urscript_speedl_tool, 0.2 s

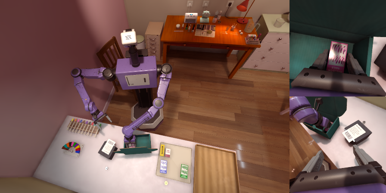R -448 1058 378, 44 74 -50, -75 0 -66, 94. L -237 1220 218, 2 89 -46, -100 0 -5, 61. Base. Camera 2028, -8 85 52, 100 10 0

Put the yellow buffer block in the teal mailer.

speedl(in_tool([0.000, 0.000, 0.000, 0.00, 0.00, 0.00]), a=5) # right
rq_move(0) # right
speedl(in_tool([0.081, 0.001, -0.155, 0.00, 0.00, 0.00]), a=5) # left
rq_move(89) # left
set_base([0.000, 0.000, 0.00])
